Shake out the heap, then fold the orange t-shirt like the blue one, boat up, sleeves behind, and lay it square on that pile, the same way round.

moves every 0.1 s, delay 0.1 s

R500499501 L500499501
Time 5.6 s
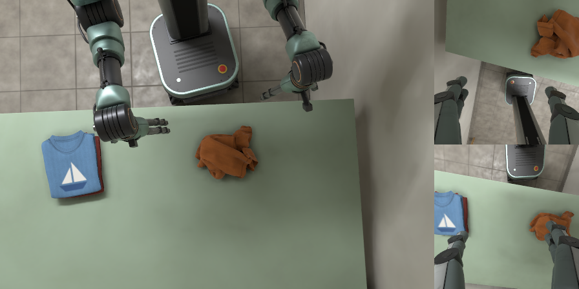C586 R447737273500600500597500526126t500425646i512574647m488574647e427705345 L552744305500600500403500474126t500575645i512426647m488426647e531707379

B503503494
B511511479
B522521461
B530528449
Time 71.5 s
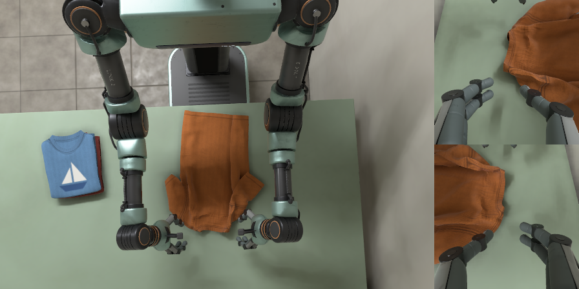C586 R470785194544589486505482402044t500469645i512530647m488530647e438739282 L522785198458589484495516599043t500531646i512470647m488470647e546740288

R485481505500501506500 L518481505499499494500
R484485504500501506500 L518485505500499494500
R483490505501501505500 L518490506501499494500
R482492506501500505500 L519493507501500495500
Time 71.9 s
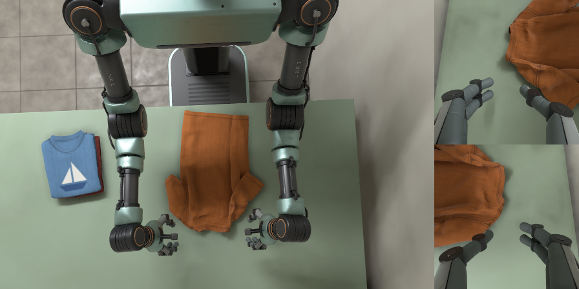C586 R464778195536592485505483402044t500469645i512530647m488530647e437740282 L530778200466592482495517598043t500531646i512470647m488470647e548740289

R481494509502500505500 L521495510502500495500
R480495510502501505500 L522495511502499496500
R478495512502501505500 L523494513502499495500
R477495514502500505500 L524495515502500495500
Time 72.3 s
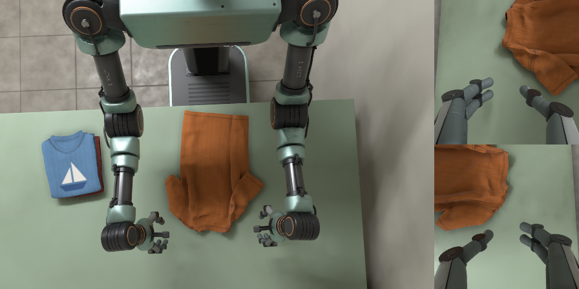C586 R455775198529595487505485401044t500469645i512530647m488530647e434741283 L539775203472595484495515599043t500531646i512470647m488470647e551741290

R475496516502500505500 L526496517502500495500
R473496517502501504500 L527497518503499496500
R472497518502501504500 L528497519503499496500
R471497519502501505500 L530497521502499495500
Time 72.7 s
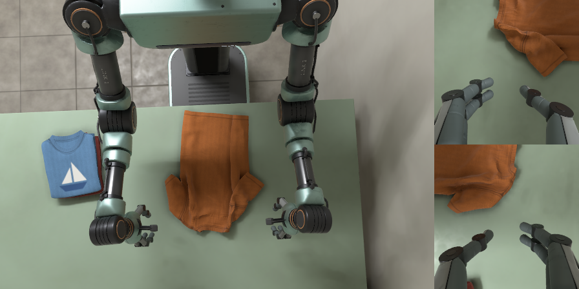C586 R444774204522597489505488401044t500469645i512530647m488530647e429743286 L550774210479597487495512599043t500531646i512470647m488470647e557744293

R469498521502500505500 L532498523502500495500
R471498521501500505500 L530498522502500496500
R482499514501500503500 L519498514
L507499505501500499500
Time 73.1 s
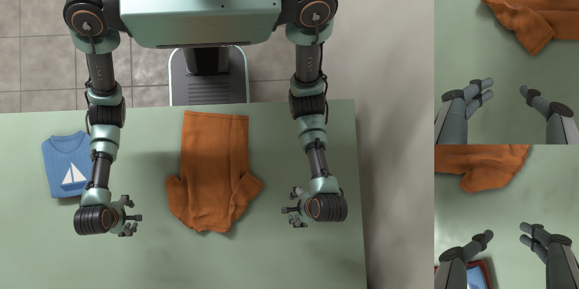C586 R433773211516598491505490401044t500469645i512530647m488530647e420746291 L561773218485598490495510599043t500531646i512470647m488470647e566746299

R499499500
L499500500
L499499501
hold
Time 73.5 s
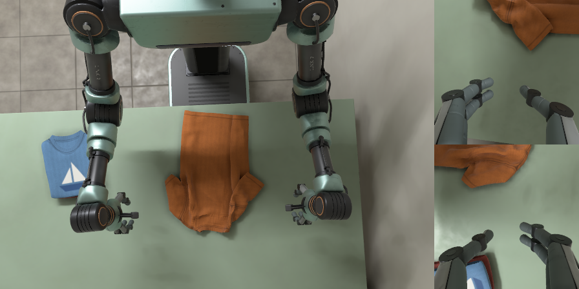C586 R430773213514599492505491401044t500469645i512530647m488530647e419746291 L565773220486599491495509600043t500531646i512470647m488470647e567746299

B500504500
B500515500
B500531500
B500545500
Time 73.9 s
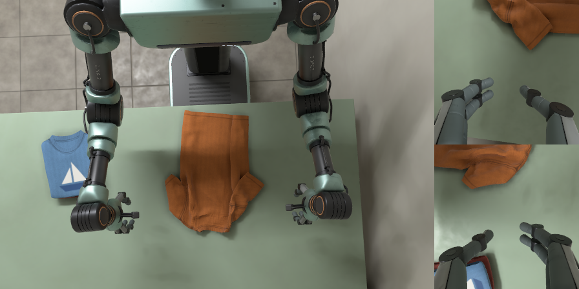C586 R431773213515599492505491401044t500469645i512530647m488530647e421746292 L566773221487599491495509600043t500531646i512470647m488470647e570746300

B500554501
B499555501
B499550500
B500538500
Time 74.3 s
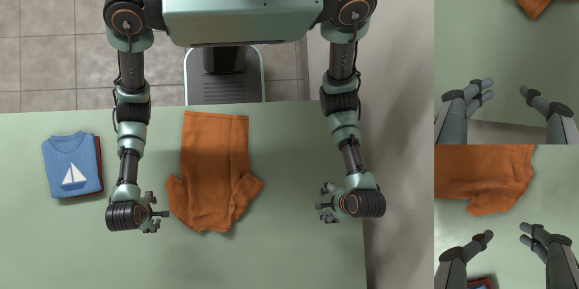C586 R454773214514599492506491401044t500469645i512530647m488530647e443746293 L589774222486599491495509600043t500531646i512470647m488470647e591746301

B500523500
hold
hold
hold
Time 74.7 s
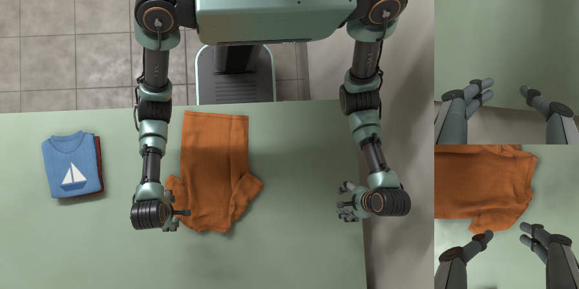C586 R466773215514599492505491401044t500469645i512530647m488530647e454746294 L600774223486599491495509600043t500531646i512470647m488470647e602746301

hold
hold
hold
hold
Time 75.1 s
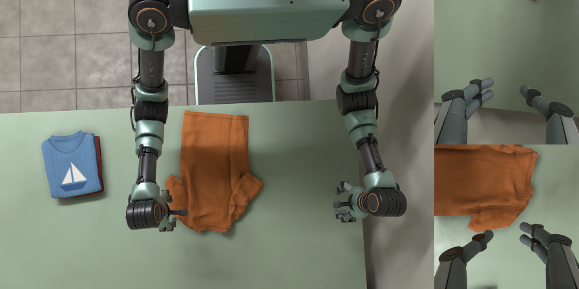C586 R464773215514599492505491401044t500469645i512530647m488530647e453746293 L598773223486599491495509600043t500531646i512470647m488470647e601746302

hold
hold
hold
L500500501
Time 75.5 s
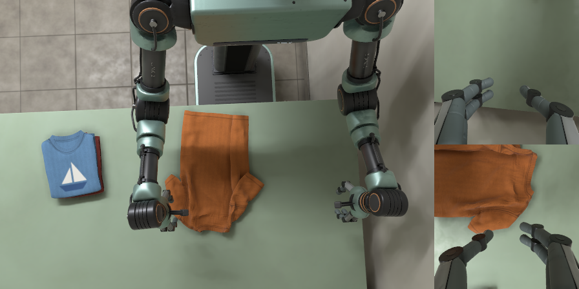C586 R464773215514599492505491401044t500469645i512530647m488530647e453746293 L599773223486599491495509600043t500531646i512470647m488470647e602746302

R501500501e501495501 Le499495501
R500500501e501491503 Le499490502
Re502488504 Le498488503
Re502487504 Le498487504
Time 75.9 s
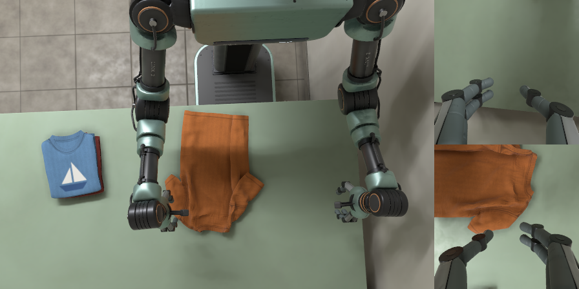C586 R464773215514599492505491401044t500469645i512530647m488530647e453744294 L599773222486599491495509600043t500531646i512470647m488470647e601744302

Re502485504 Le498485504
Re502483504 Le498483504
Re502482504 Le498482504
Re502482504 Le498482504
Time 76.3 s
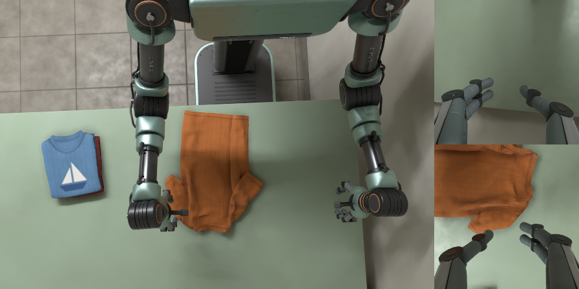C586 R464773215514599492505491401044t500469645i512530647m488530647e454738296 L599773222486599491495509600043t500531646i512470647m488470647e601738304

Re502481504 Le498481503
Re502482503 Le498482503
Re502483502 Le498483502
Re502485501 Le498485501
